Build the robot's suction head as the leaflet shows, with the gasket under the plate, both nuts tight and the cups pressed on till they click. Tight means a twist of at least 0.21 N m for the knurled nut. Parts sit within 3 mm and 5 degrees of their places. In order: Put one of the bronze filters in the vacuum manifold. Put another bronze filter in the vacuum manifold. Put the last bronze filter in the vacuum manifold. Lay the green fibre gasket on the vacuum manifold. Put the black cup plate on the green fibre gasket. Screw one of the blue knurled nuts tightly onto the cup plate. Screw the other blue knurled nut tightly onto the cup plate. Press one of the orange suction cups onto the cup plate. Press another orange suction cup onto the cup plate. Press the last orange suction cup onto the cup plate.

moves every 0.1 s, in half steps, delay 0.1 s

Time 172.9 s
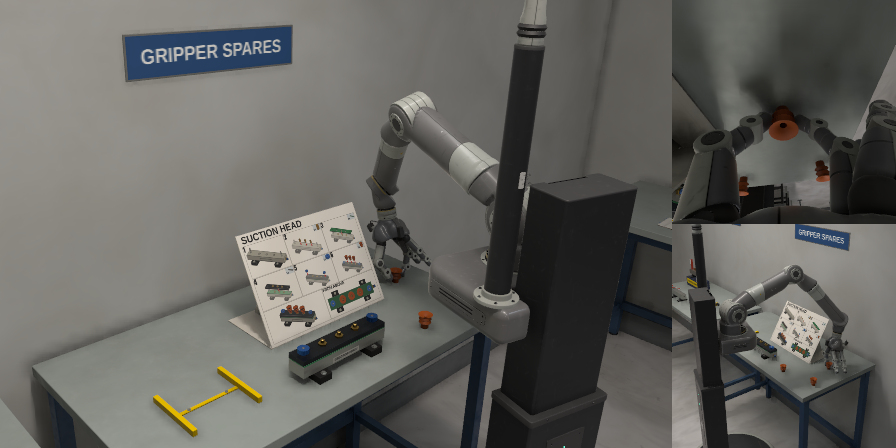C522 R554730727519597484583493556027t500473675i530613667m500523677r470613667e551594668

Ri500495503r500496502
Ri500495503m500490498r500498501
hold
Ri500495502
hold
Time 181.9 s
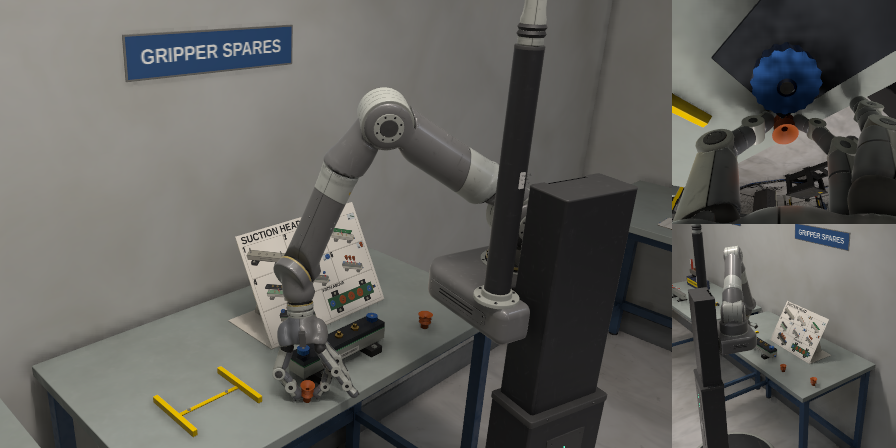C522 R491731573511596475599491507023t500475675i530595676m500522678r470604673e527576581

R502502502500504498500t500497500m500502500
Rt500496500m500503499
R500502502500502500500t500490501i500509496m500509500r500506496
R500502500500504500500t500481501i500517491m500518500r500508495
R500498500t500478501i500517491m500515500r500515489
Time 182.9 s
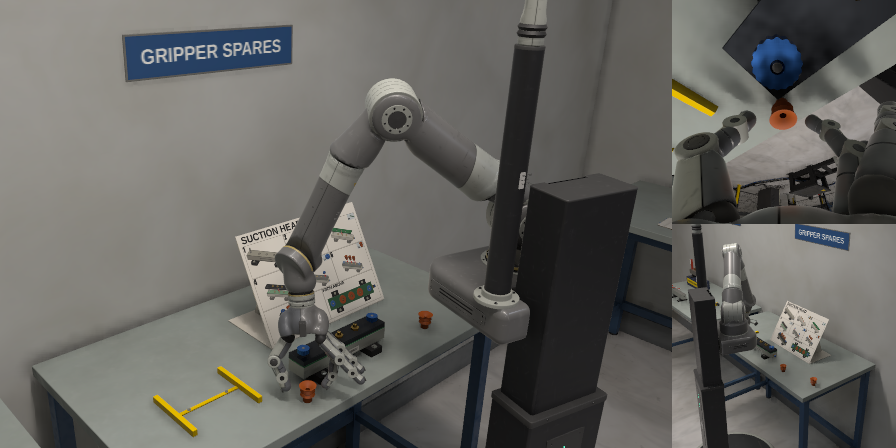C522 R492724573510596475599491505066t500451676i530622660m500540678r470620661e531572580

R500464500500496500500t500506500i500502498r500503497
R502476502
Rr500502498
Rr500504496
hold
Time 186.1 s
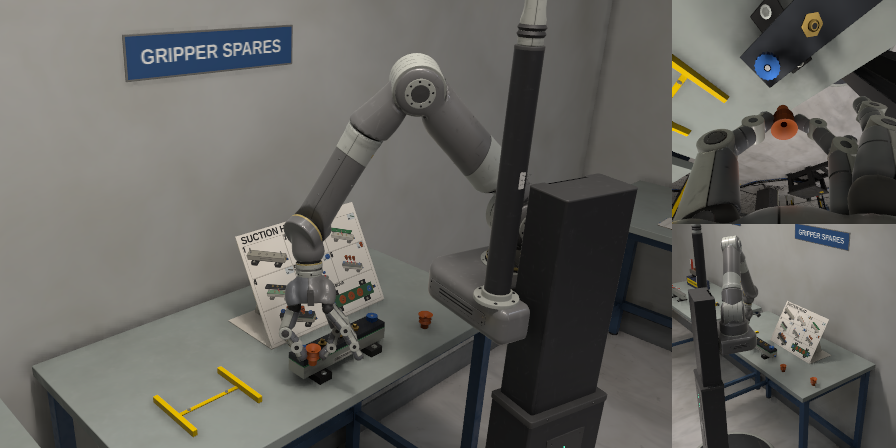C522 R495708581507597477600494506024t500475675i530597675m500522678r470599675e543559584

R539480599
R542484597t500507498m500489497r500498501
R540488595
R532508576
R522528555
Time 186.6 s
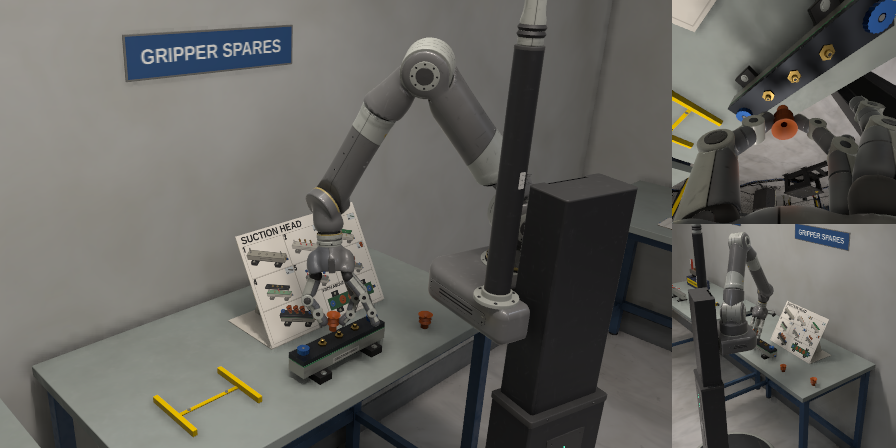C522 R506702608508597476600494506023t500475675i530594676m500522678r470597676e548553597

R511524527
R503508508
hold
hold
hold
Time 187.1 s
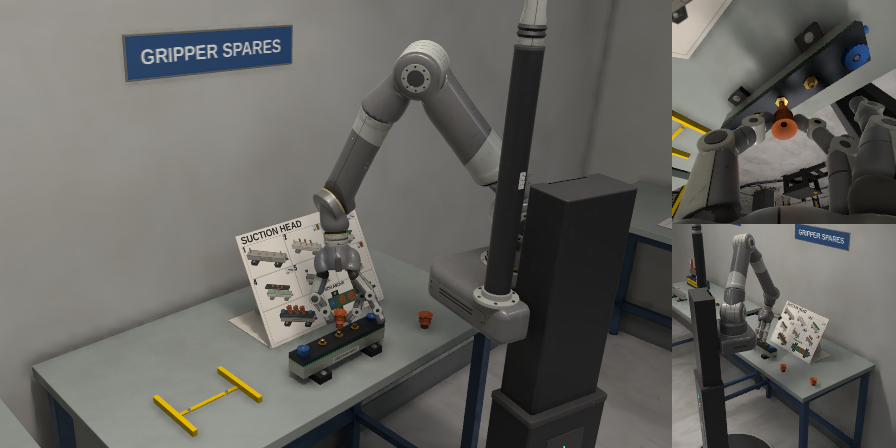C522 R509706615508597476600493507023t500475675i530594676m500521678r470596676e546555601

hold
hold
R500510498
R500520498
R500520500
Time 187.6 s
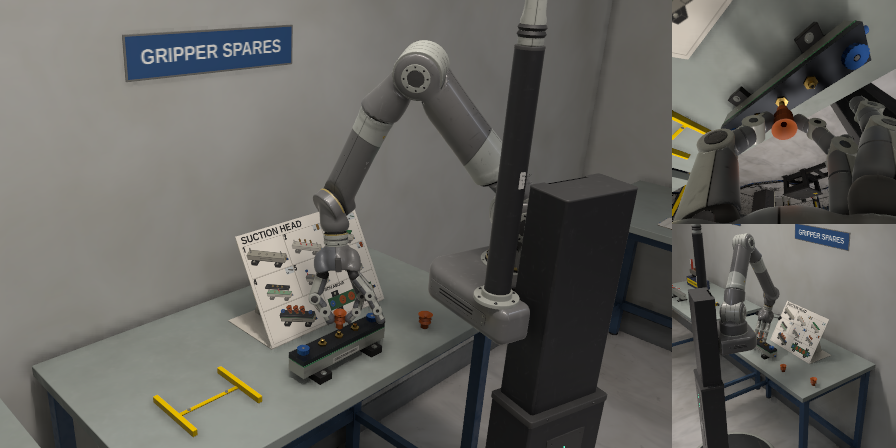C522 R509707615508597477600493506023t500475675i530594676m500521678r470596676e545556601

R500514500
hold
hold
Rt500510497i500503499m500486495r500501499
Rt500519493i500506498m500473488r500504498
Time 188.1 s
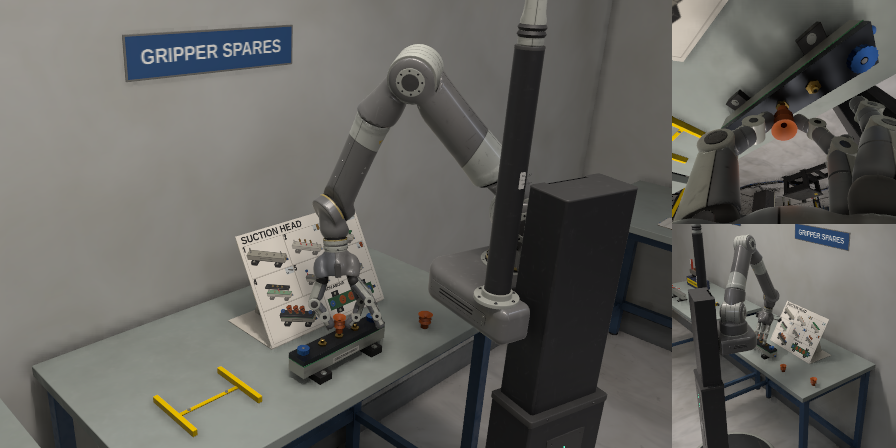C522 R509710615508597477600493506023t500475675i530594676m500521678r470596676e543558602

R500504500t500528487i500505498m500459477r500503498
Ri500501500r500500499
Rt500528487i500497501m500458477r500498501
Ri500496502r500497501
R500502500
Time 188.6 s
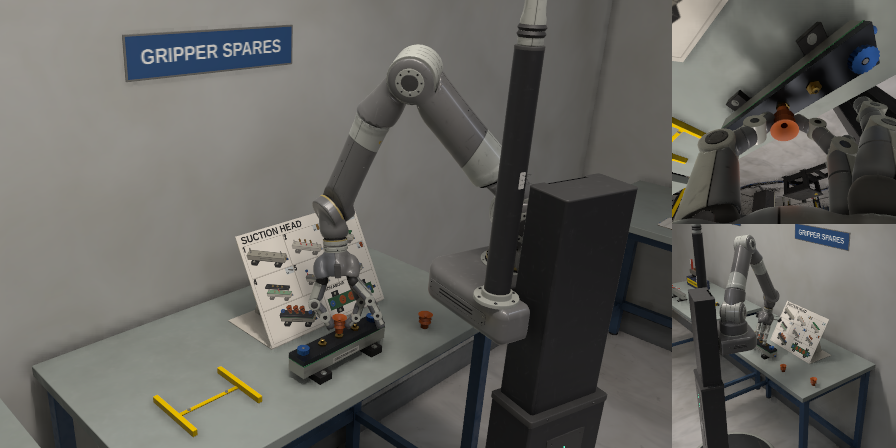C522 R509711615508597477600493506021t500477675i530598675m500521677r470597675e543558602

R500504500
R500506500
R500508500
R500510500
R500510500
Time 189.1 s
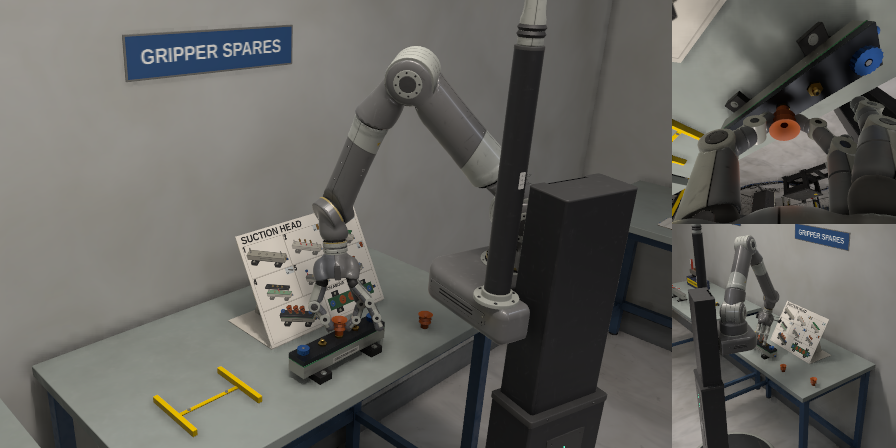C522 R509712615508597477600493507022t500477675i530595676m500522678r470595676e541559602

R502512500
R500516500
R500518500
hold
hold
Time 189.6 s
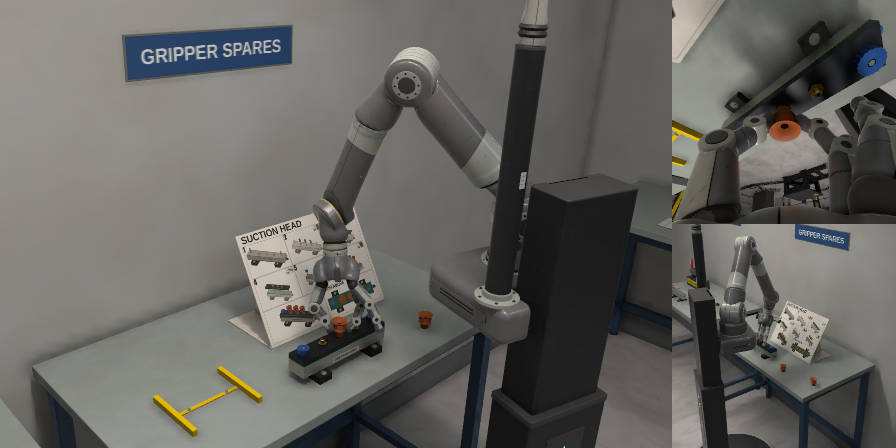C522 R509713615508597477600493506023t500477675i530595676m500524677r470595676e541559602

R502510502
R502504502
R502500502
R502496502
R502494502
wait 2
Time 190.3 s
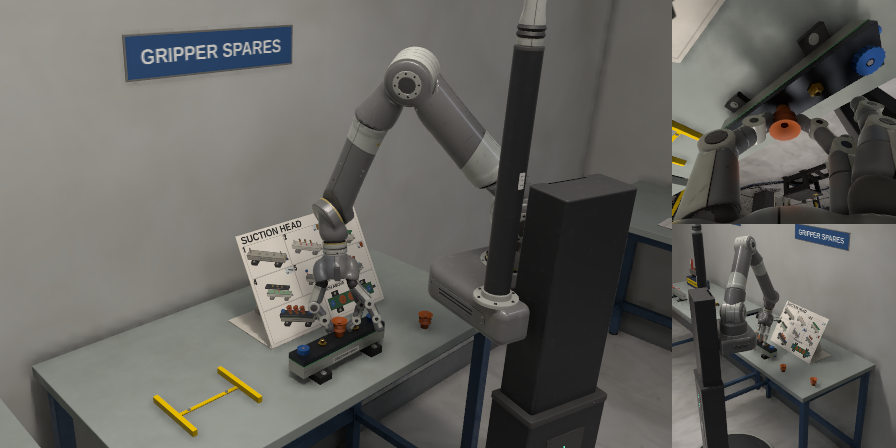C522 R509712615508597477600493506025t500476675i530595676m500524678r470595676e542559602

R502498502t500515495m500475491
R502500502t500501500m500499500
Rt500499500m500501500
Rt500498500m500502500
R502502500t500498499m500503499
Rt500493499i500508496m500507499r500508496
Rt500487499i500517491m500511499r500519490
Rt500488500i500517490m500508500r500520489
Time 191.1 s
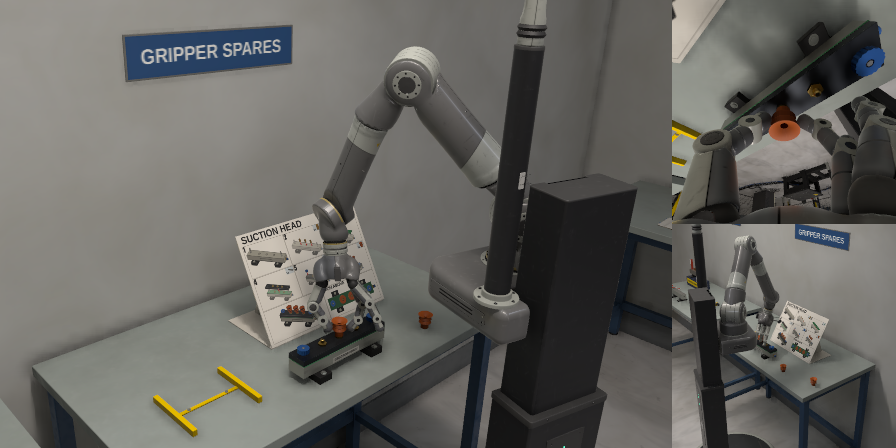C522 R509712615508597477600493506038t500469675i530599674m500530678r470599674e541559602

Rt500493500i500516489r500516489
R498494500t500496500i500514490m500504500r500512490
R500468500i500511491r500509492
R504440502i500507494r500507495
R521426512500498500500i500504497
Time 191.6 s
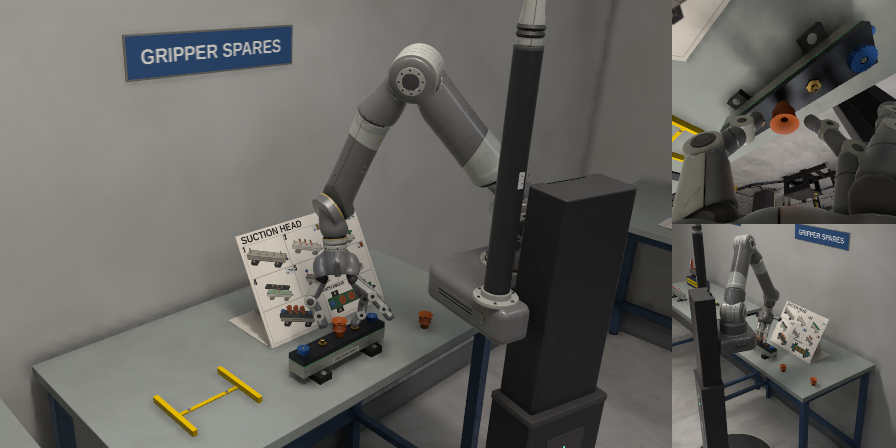C522 R509705615508597477600493506056t500459675i530622659m500539678r470623658e546555601

R541430529500496500500r500501499
R559456545498494500500
R573484554498494498500r500501499
R578504559500494498500r500503497
R580514557500492498500r500503497
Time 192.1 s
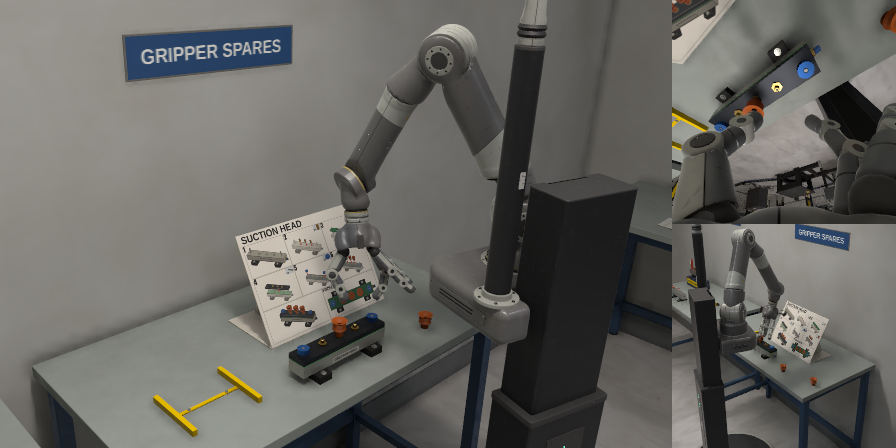C522 R523695626509597477599494511057t500459675i530625657m500539678r470621660e558547603

R580520557500492498500r500504496
R578524559500494498500r500503497
R576528557500494500500r500503497
R576530555500494500500
R576532555502494498500
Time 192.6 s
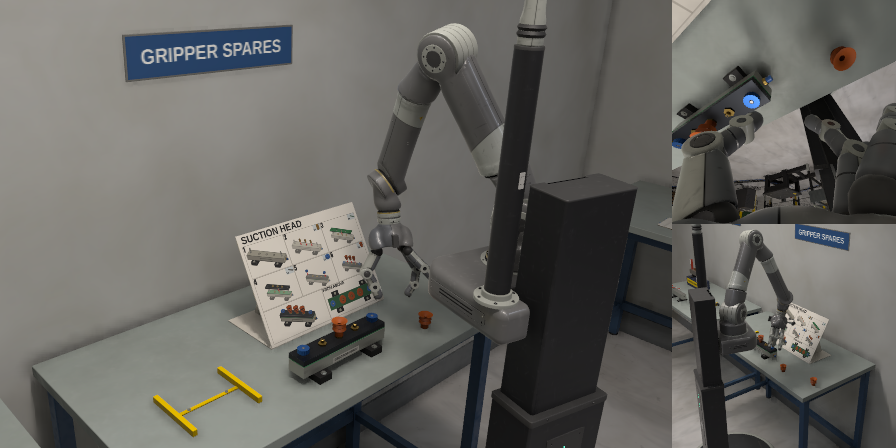C522 R545702642510597477598494517057t500459675i530625657m500539678r470619662e560548614

R574532554502494498500r500503497
R573536554502494498500r500506494
R569540552500494500500
R554546538500496500500r500507494
R536546524502498498500
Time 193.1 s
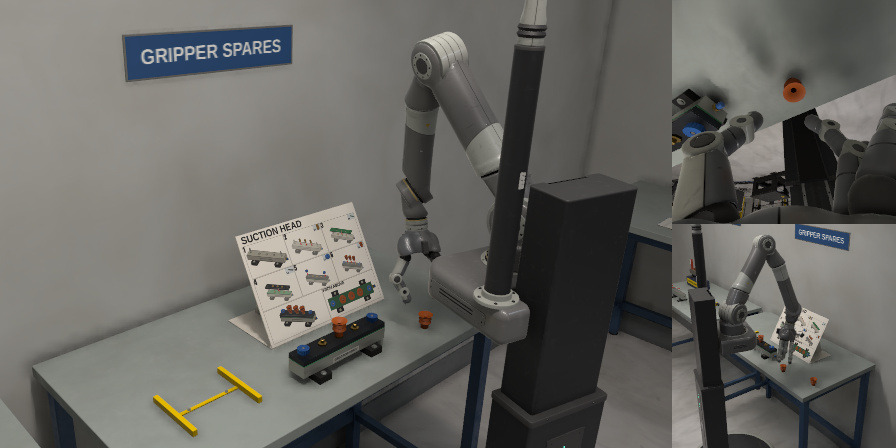C522 R565712656511597477597494523057t500459675i530625657m500539678r470619662e559554631

R515528512r500503497
R502508502r500503497
hold
Rr500503497
Rr500505496
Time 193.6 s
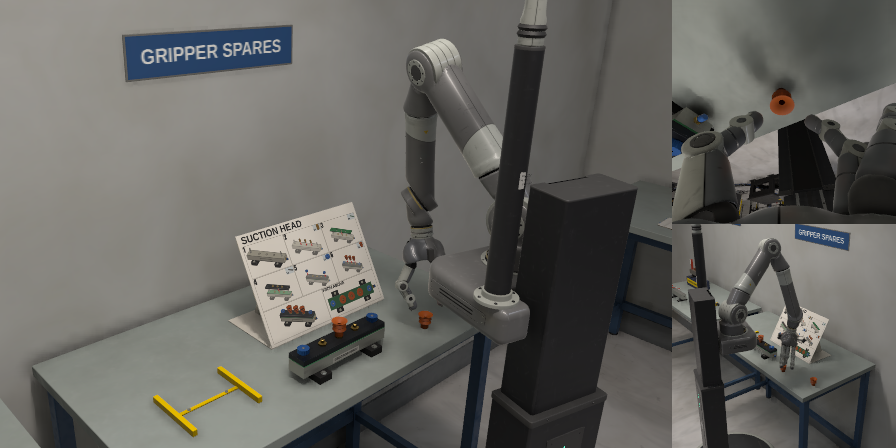C522 R568717658512597478597493524057t500459675i530625657m500539678r470621660e557559638

R500500500
hold
Rr500501499
hold
hold
R500518500t500507500m500492500
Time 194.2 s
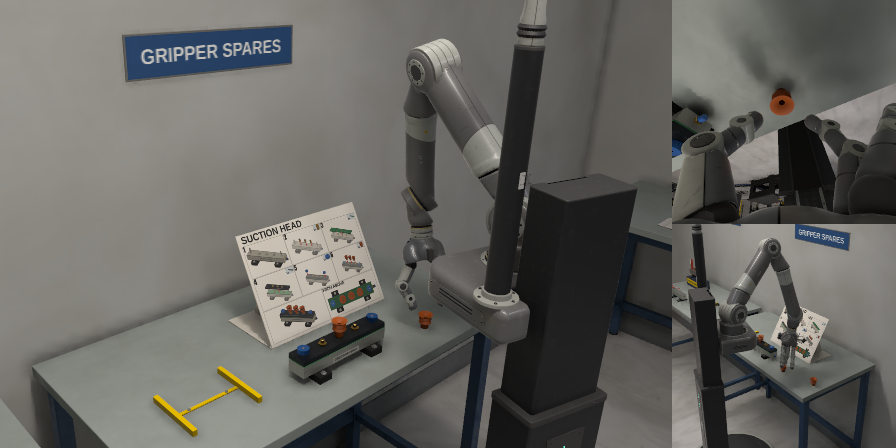C522 R568717659512597478597493524057t500459675i530625657m500539678r470625657e557558638

R498538502t500511500m500488500
R498542504t500511500m500488500
R500536502500500502500t500511500m500488500
R502532500t500511500m500488500
R502530500t500499500m500498499
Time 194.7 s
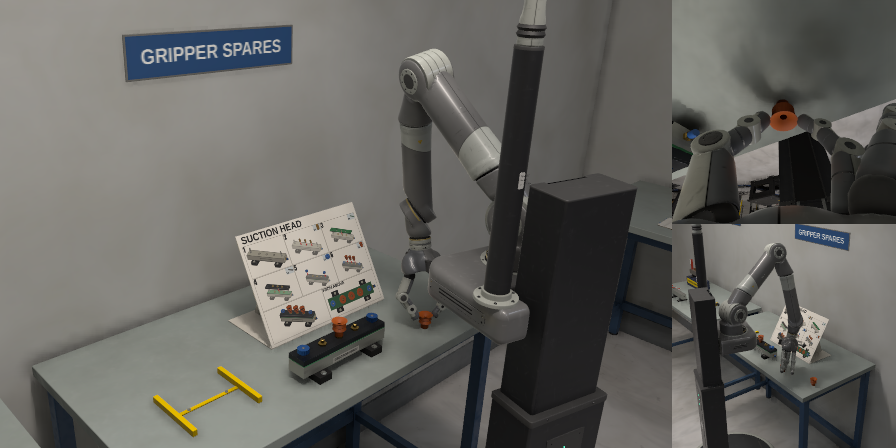C522 R568727659512597478597493524034t500470676i530625657m500528678r470625657e554565644

R500518500t500500499i500498502m500496498r500497502
R500506498t500502498i500494505m500492496r500493506
Rt500505498i500492507r500493506
Rt500507499i500492506m500491498r500492506
Ri500492506m500492498r500492506
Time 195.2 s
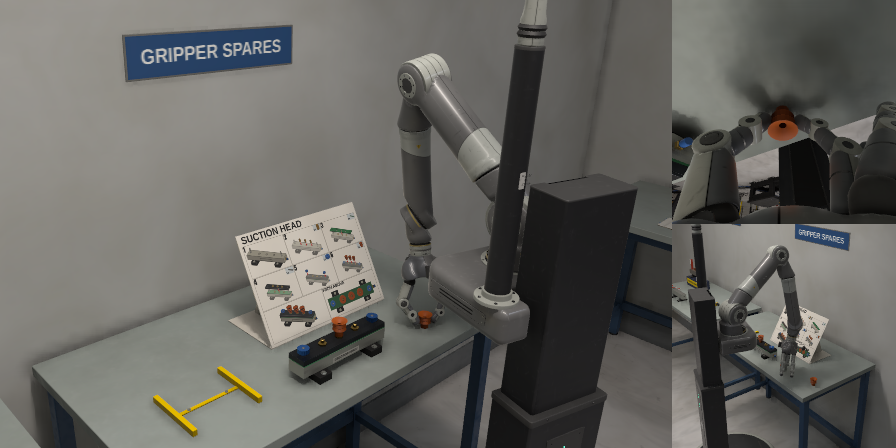C522 R568730659512597478597494524028t500472675i530618663m500523677r470617663e554568648

Ri500492506r500492506
R500494500t500507498i500492505m500491498r500492505
R498462500t500507498i500492505r500492505
R494428497i500493504r500492505
R480410484500504500500t500507498i500492504m500491497r500492505
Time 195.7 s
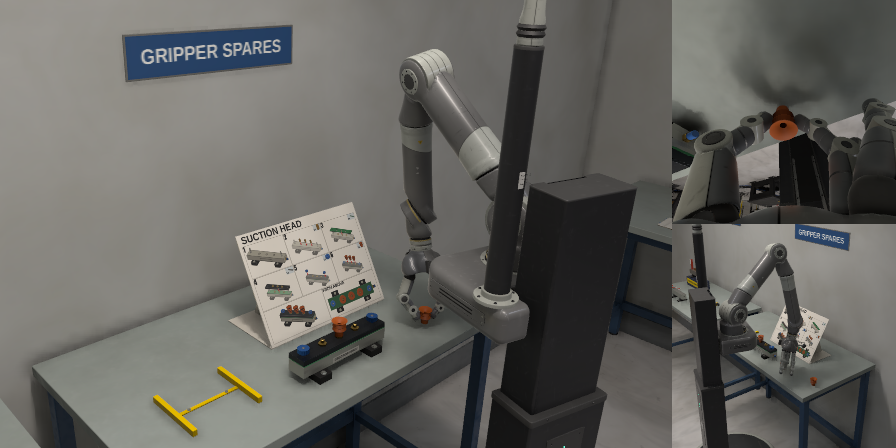C522 R568722659511597478597494523026t500473675i530606671m500522677r470605671e556561641

R461412472500508498500
R438434459500512498500i500494503r500496502
R421458447498516500500i500494503
R416476442498518500500
R412484440498516500500i500496502r500498500
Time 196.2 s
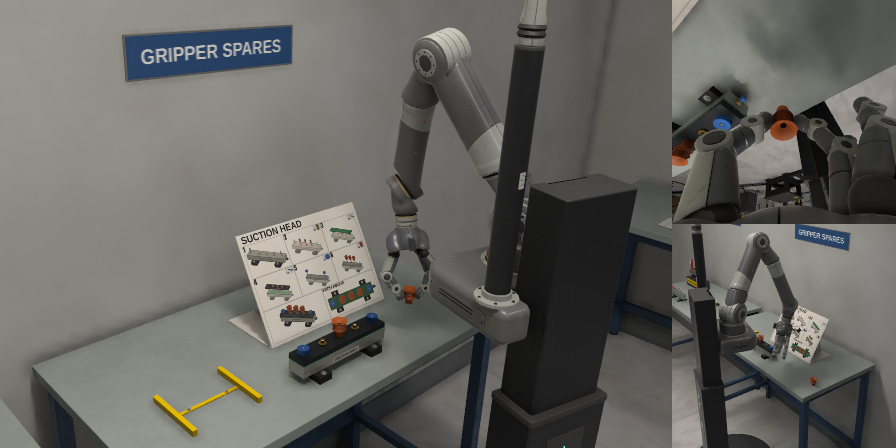C522 R553706648509597478599494512025t500474675i530597675m500522677r470599675e559551623

R412486438498516500500
R412486440500518500500m500491498r500497501
R412486442500518502500
R414492442498518502500
R431512452498514502500
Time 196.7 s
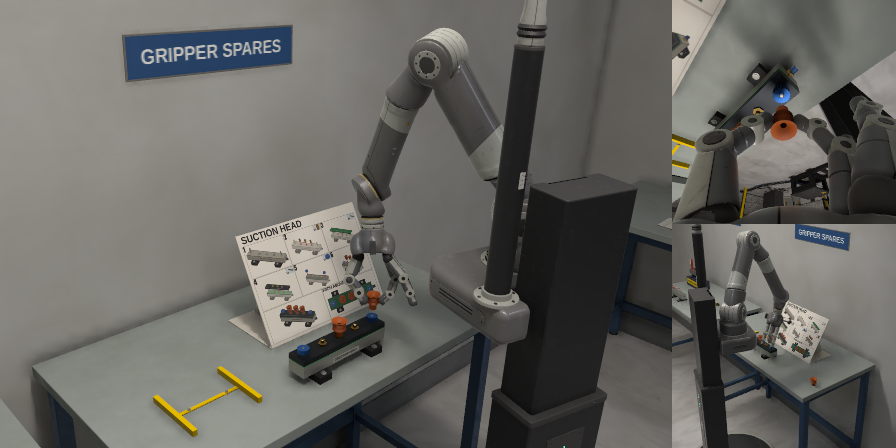C522 R528702632506597476600493495024t500474675i530595676m500521677r470596676e555550609

R451530466500510502500t500507498m500491497r500499501
R476524483
hold
hold
hold
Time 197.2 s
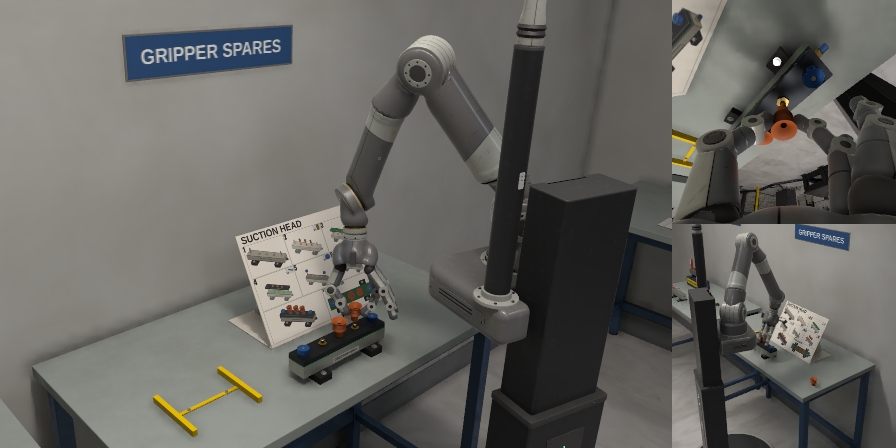C522 R519707625504597476599493489024t500475675i530595677m500521677r470595677e549553606

hold
R498500500
R500500500
hold
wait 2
R502508500
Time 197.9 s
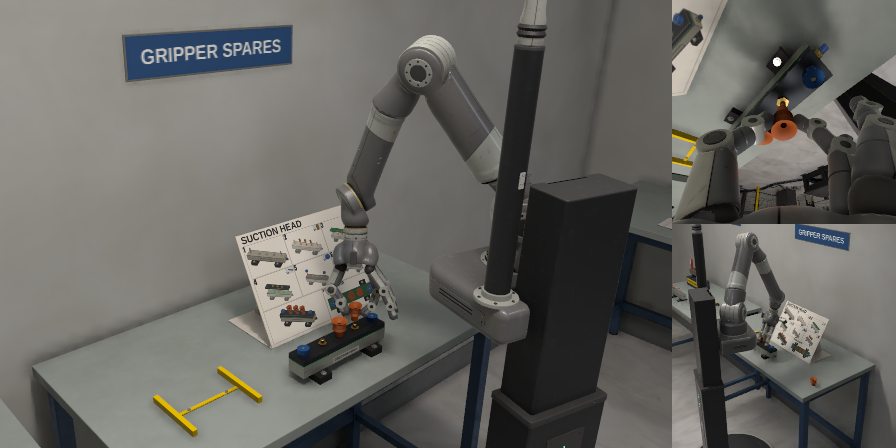C522 R519707625503597476599494489023t500475675i530595677m500521677r470595677e549553606

R504518500
R502518500
R502514500
hold
hold
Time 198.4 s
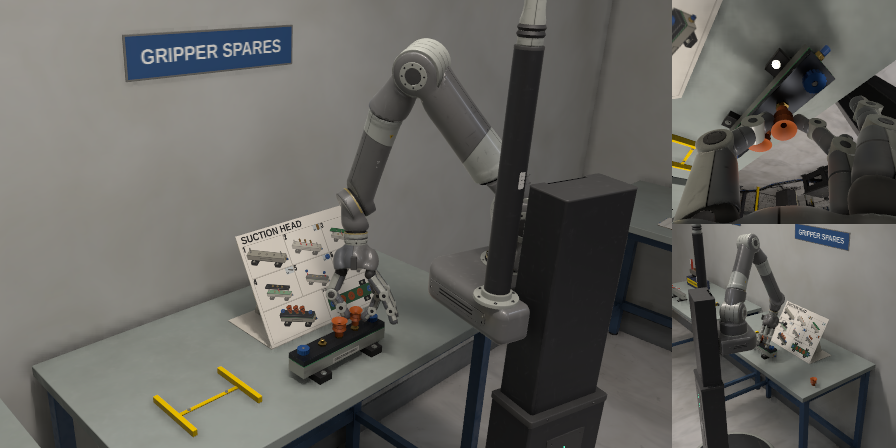C522 R519710625503597475599494489023t500475675i530595677m500521677r470595677e546555607

R500502500
hold
Rt500510498i500502499m500487496r500502499
Rt500518494i500505497m500473489r500505497
R502502502t500528488i500504498m500460479
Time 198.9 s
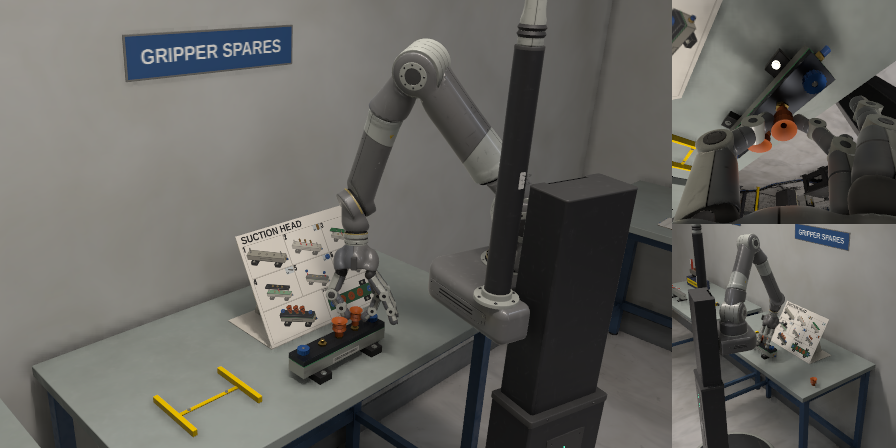C522 R519710625503597475599494489023t500475675i530595676m500521677r470595677e546555607

R502504502i500501499m500459478r500501499
Rt500528487i500498501r500498501
R500506500i500497501r500497502
R502510500m500459478r500497501
R502512500
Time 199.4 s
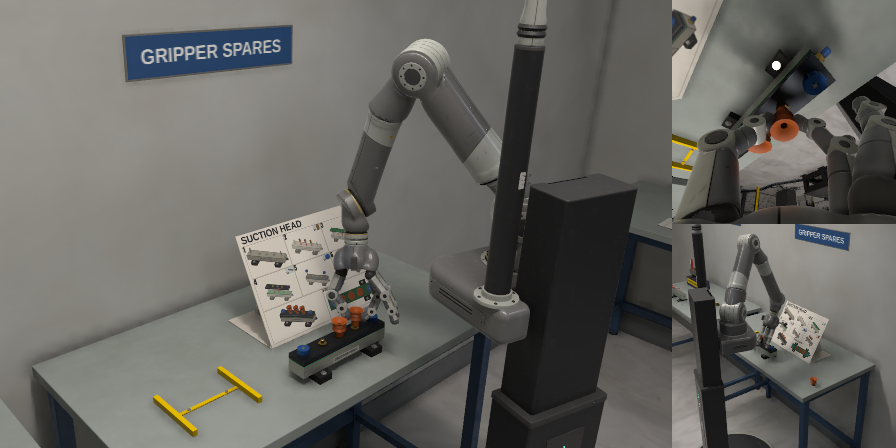C522 R519711625503597475599494489020t500477675i530596675m500520677r470597676e546556608

R502512500
R502510500
R502512502
R502516502
R502518502
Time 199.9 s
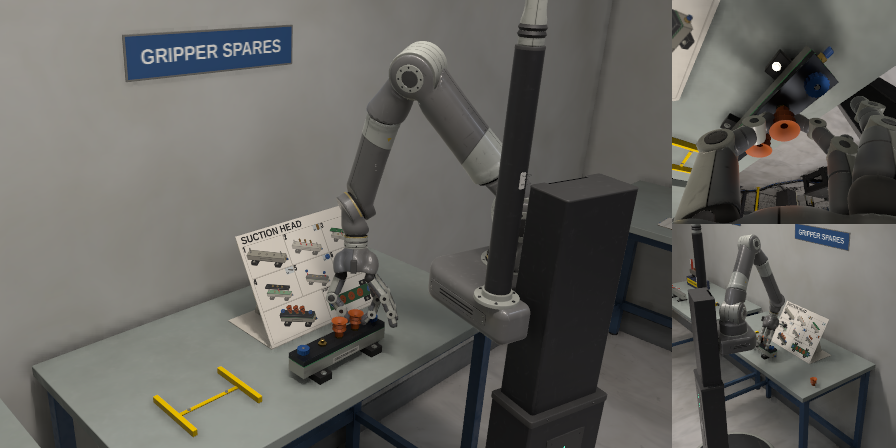C522 R519712625503597475599494489022t500476675i530595676m500521677r470595676e545557608

hold
hold
R504510502
R504504502t500528488i500499501m500456477r500500501
R504498502
R504494502
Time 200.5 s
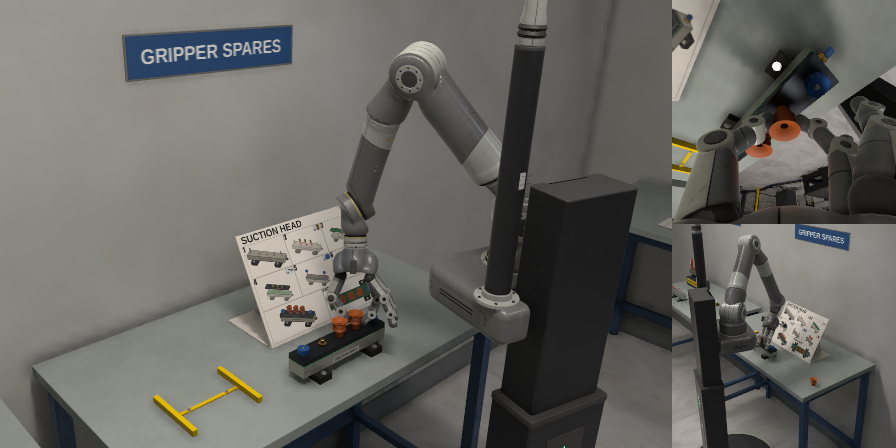C522 R519712625503597475599494489023t500476675i530595676m500522678r470595676e545557608

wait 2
Rt500523491m500465484
R504500502t500508497m500487496
Rt500499500m500500499
Rt500499500m500501500
R502502502t500498500m500503500
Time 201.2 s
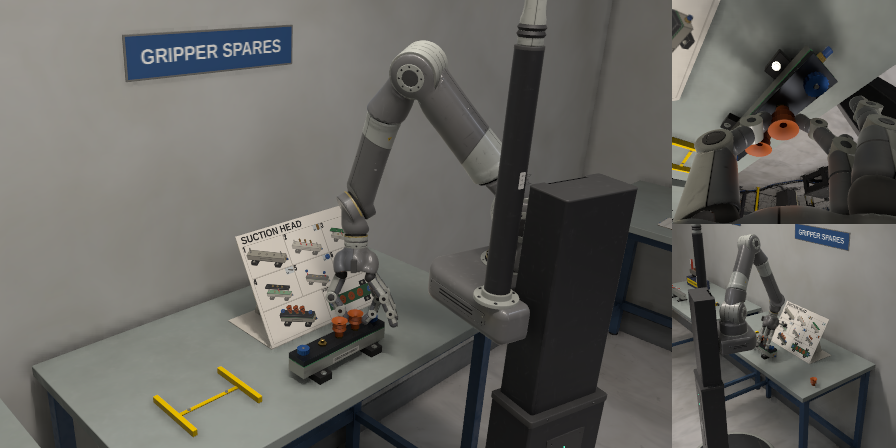C522 R519712625503597476599494489030t500471676i530594677m500525678r470595677e545556608

Rt500498500m500503500
Rt500489499i500515492m500513499r500515492
Rt500487499i500520489m500511499r500521488
Rt500491500i500524485m500508500r500520487
Rt500497500i500516489r500516488
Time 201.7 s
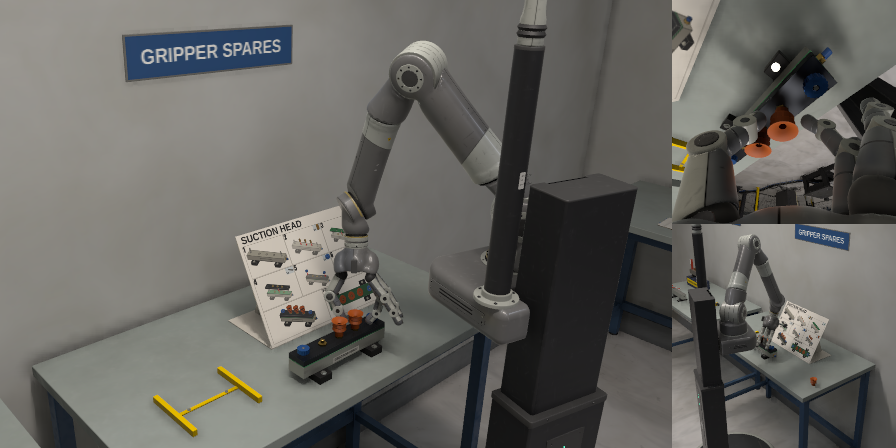C522 R520712625503597476599494489052t500460676i530613667m500536678r470614666e545557608

R500480500t500498500i500511491m500504500r500509492
R502446502m500503500r500510491
R520434516i500503497r500508493
R547450545498496498500i500505496r500506495
R567476568498494498500r500503497
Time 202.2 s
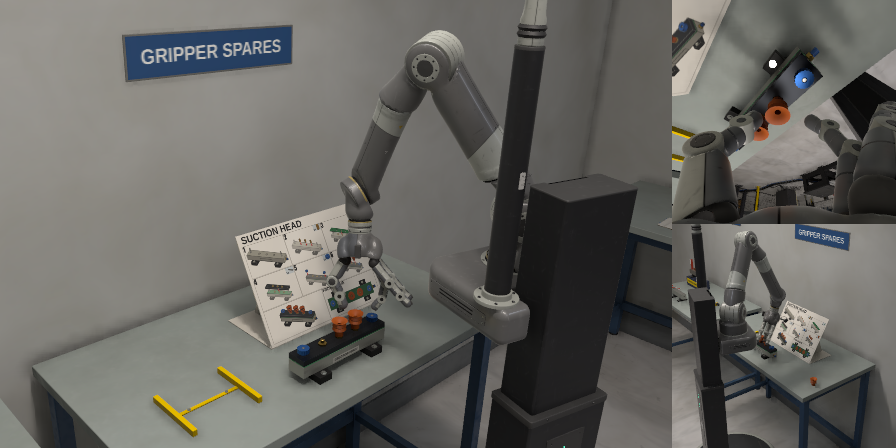C522 R525701630504597476599494490057t500458676i530621660m500539678r470622659e555550607

R574496577498494500500i500504496r500502498
R578508577500490500500i500501499
R578512575500482498500
R576512575500476498500r500501499
R576512577502474498500
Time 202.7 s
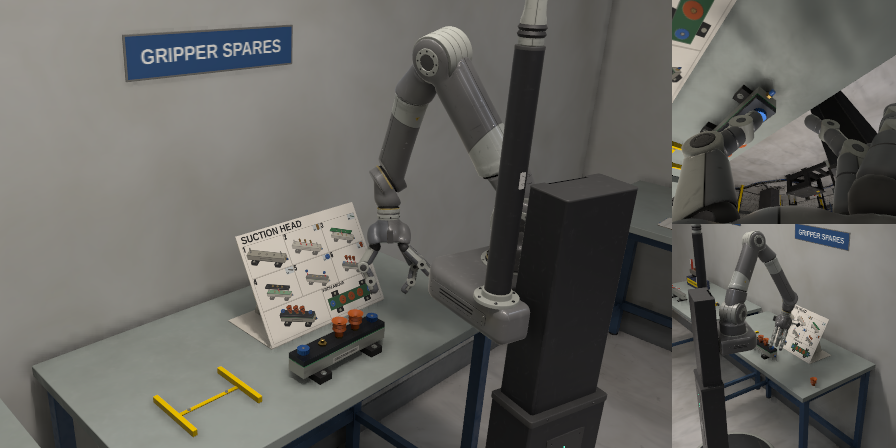C522 R544702649507597475600494502058t500458676i530625656m500539678r470624657e558550617

R576512577502470498500
R576512577500468498500
R576512577500466500500
R574512575502464500500
R575512573502464498500
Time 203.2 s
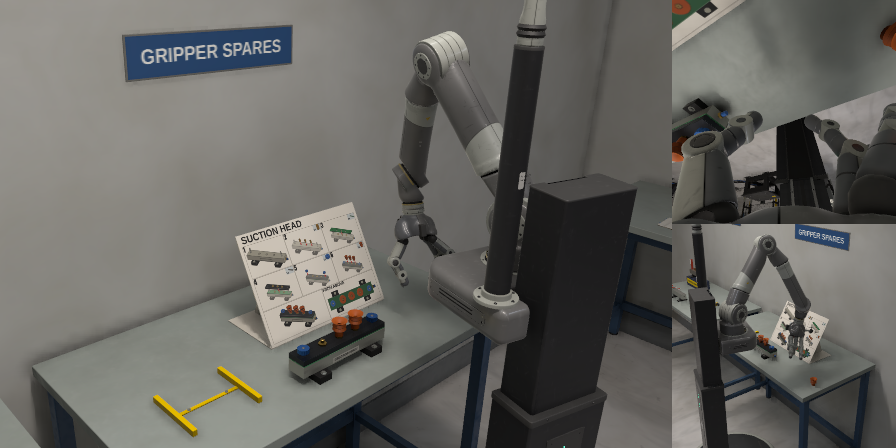C522 R565705671513597478595494532058t500458676i530625657m500539678r470625657e560554632

R574512575502462498500
R574512575502462498500
R576514575502462498500
R576518575502462500500
R575522573502462500500
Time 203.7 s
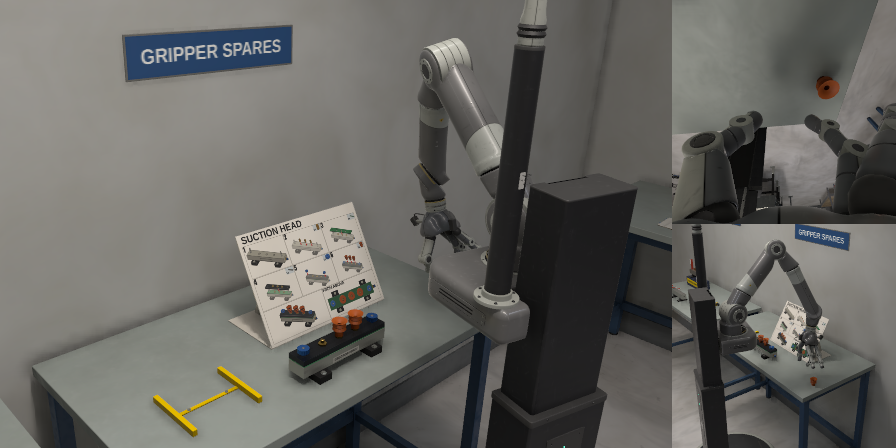C522 R586709692520597485576494564058t500458676i530625657m500539678r470625657e565559646

R565530564502468498500
R547540547502476498500
R527536527502486500500
R509516511502494500500
R500502500
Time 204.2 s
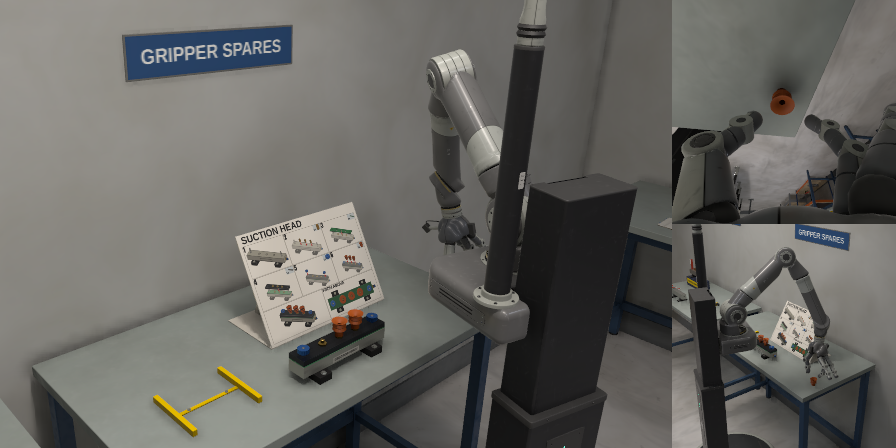C522 R600717705523597490559494580058t500458676i530625657m500539678r470625657e571567660

hold
hold
hold
hold
hold
R500518500t500508500m500492500
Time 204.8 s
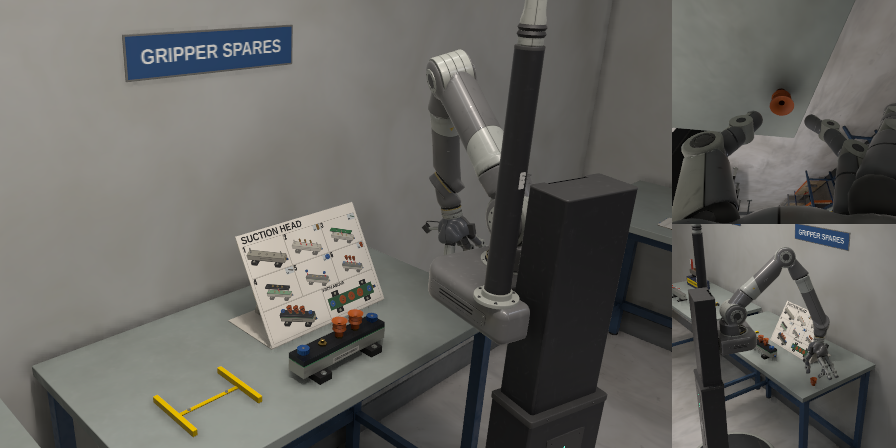C522 R600717705523597491559493580058t500458676i530625657m500539678r470625657e571567660

R500538500t500512500m500488500
R498542500t500512500m500488500
R500536500t500512500m500488500
R502532500t500512500m500488500
R500532500t500501500m500497499
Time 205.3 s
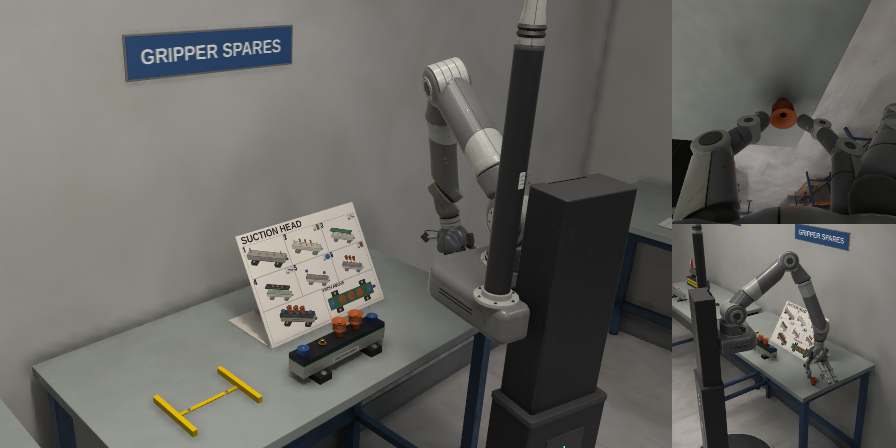C522 R600726705524597491559493580036t500469676i530625657m500528678r470625657e569573664

R500520500t500501499i500496503m500496498r500496503
Rt500501498i500493506m500494496r500493506
Rt500500499i500493506m500498499r500493506
R500500500t500504499i500492506m500496499r500492506
Ri500492506m500497500r500492506
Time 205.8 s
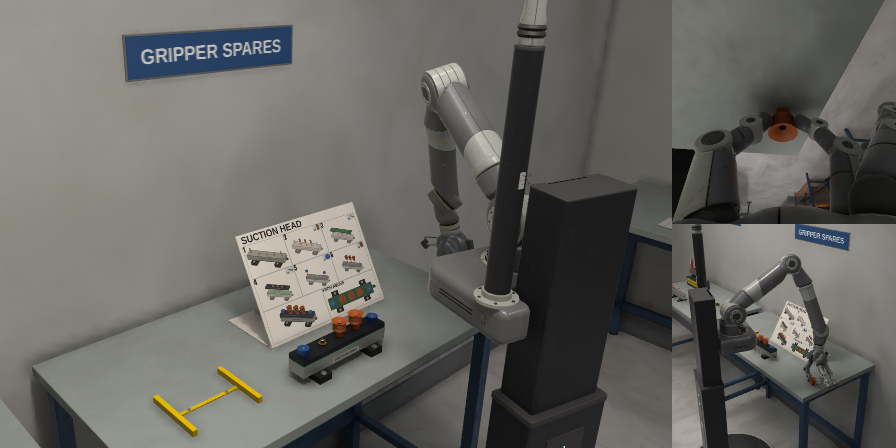C522 R600730705523597491559493580029t500471675i530619661m500523677r470619662e569576667

Ri500493505r500492506
Ri500493505r500493505
Rm500496499
R498494498r500498501
R491468487500498500500r500499500
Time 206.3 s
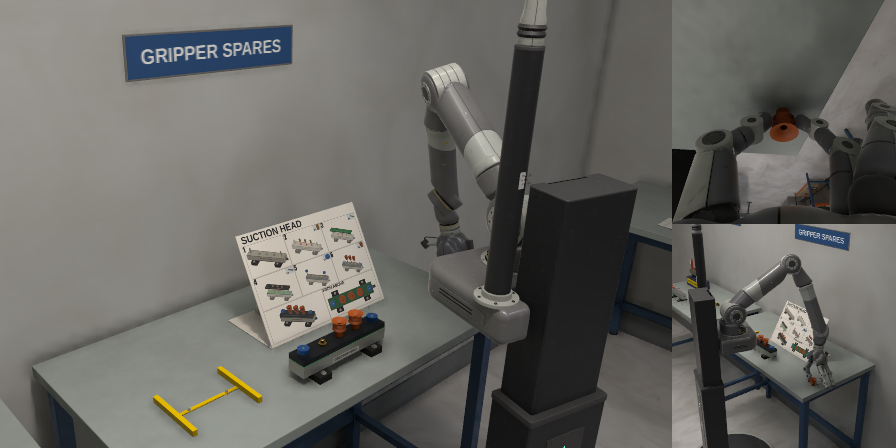C522 R600730705523597491559493580028t500473675i530609669m500524678r470608670e569575666

R481442474500496500500
R461442449500492500500m500495499r500499500
R445454430498488500500t500504499i500498501m500494498r500498501
R440464421498486498500i500497502m500493498r500495503
R439470417498486498500t500505499i500495503m500492498r500494504
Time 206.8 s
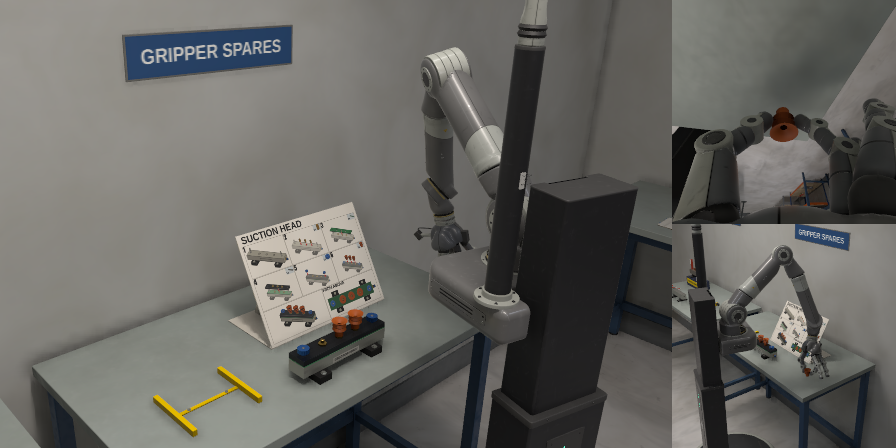C522 R590717692524597493553493585027t500473675i530607670m500523677r470606670e564561649

R437474415498486500500t500506499i500494503m500491498r500493504
R437476417498486500500t500507498m500490497r500493504
R439478417498486500500i500495502
R437480417498486500500t500508498i500495502m500490497r500496502
R437480417500484500500i500495502r500497501
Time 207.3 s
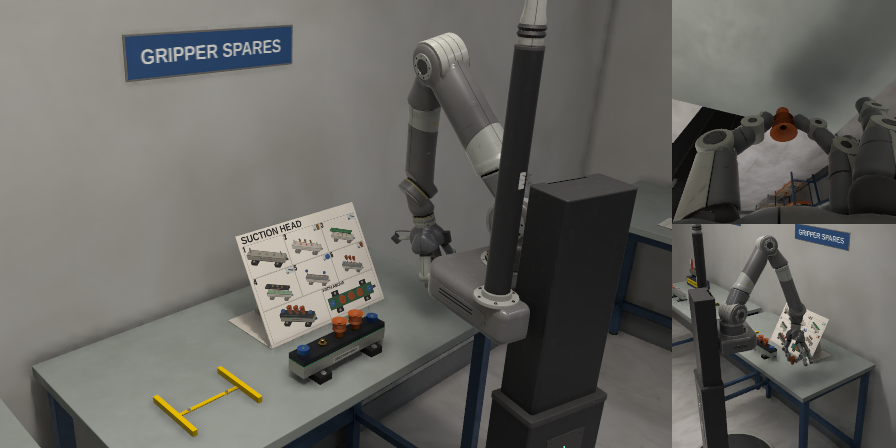C522 R574710671525597496542493591025t500474675i530600674m500522677r470598675e560554632

R437480417498484500500
R435478416498486500500
R435480418498486500500
R432480420498486500500
R430480422498486502500
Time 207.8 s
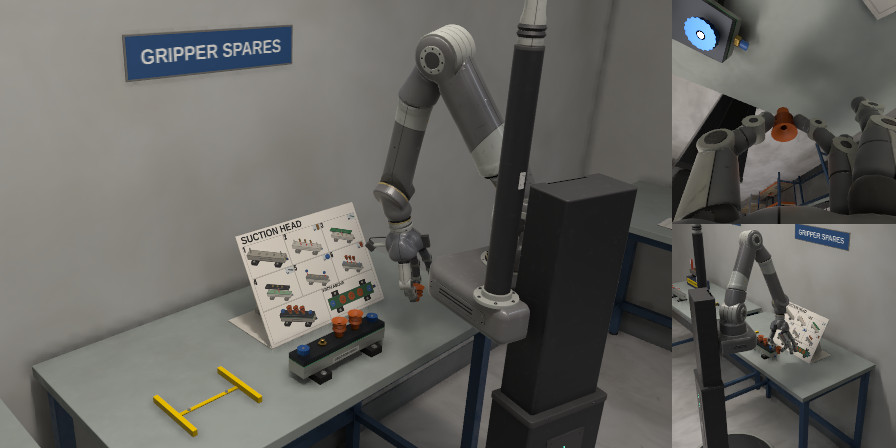C522 R556704648525597500528492596024t500475675i530596676m500522677r470595676e559548612

R428480424498486502500
R428480426498486500500
R423480429498486500500
R421480431498484500500i500499501m500489497
R418480437498484500500
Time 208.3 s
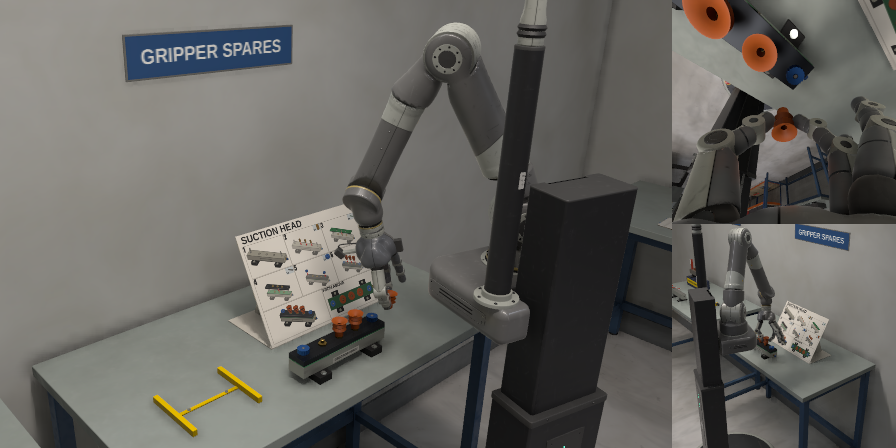C522 R536699627525597503515493599023t500475675i530596676m500522677r470595676e560546598

R414480442500486500500
R409484448500486500500
R407492454498486502500
R408512458498486502500
R418532463500488500500
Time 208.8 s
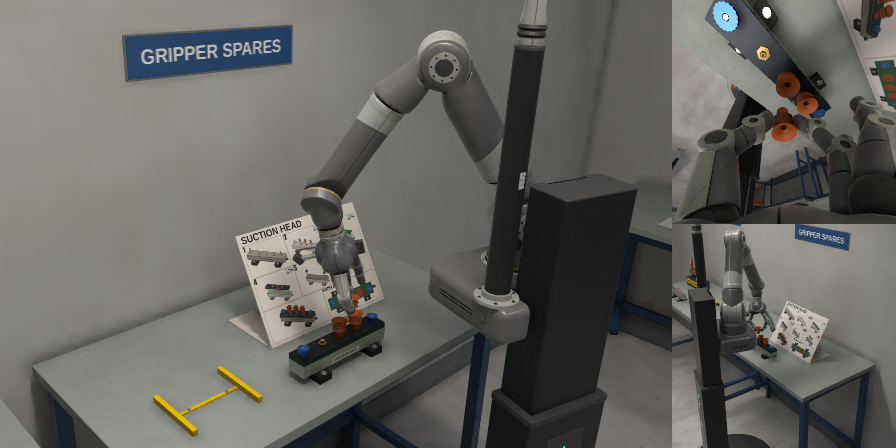C522 R509694610524597507499493600023t500475675i530595676m500521678r470595676e551552590

R445554474500492500500
R473564489
R492542499
hold
hold
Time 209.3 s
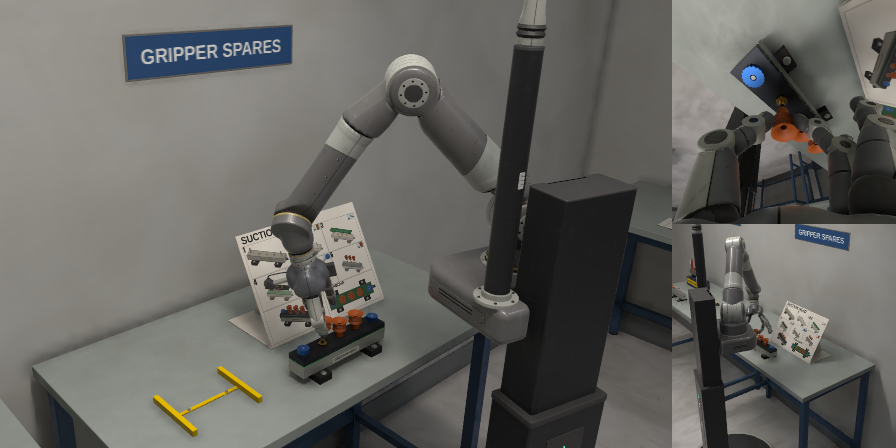C522 R498706605525596509494493600023t500475675i530595676m500521678r470595676e540561588

Rt500506498m500491497
R502500502500500502500t500504499i500501499m500494498r500501499
Rt500503499i500506497m500495499r500506497
R502500500i500509496r500509496
Ri500509495r500509496
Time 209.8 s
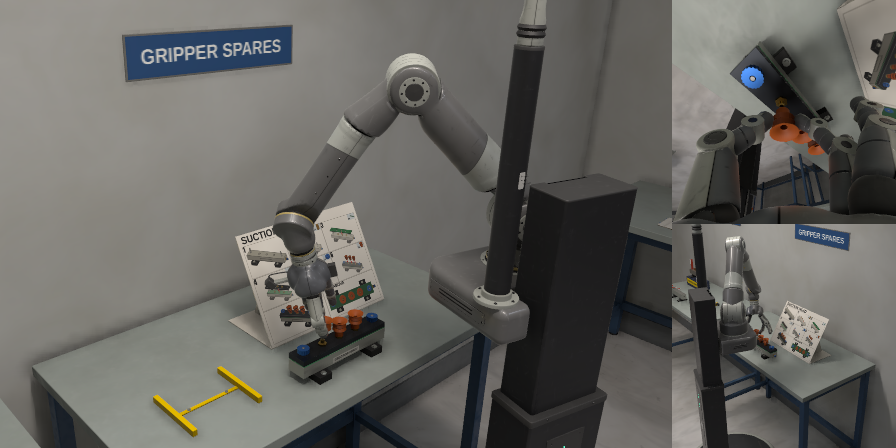C522 R498706605524597508494493600027t500474676i530596676m500524678r470596675e540560588

Ri500506496m500493498r500506497
hold
R500502500i500503498r500503498
R496510500500500496500
R494516497501500494500
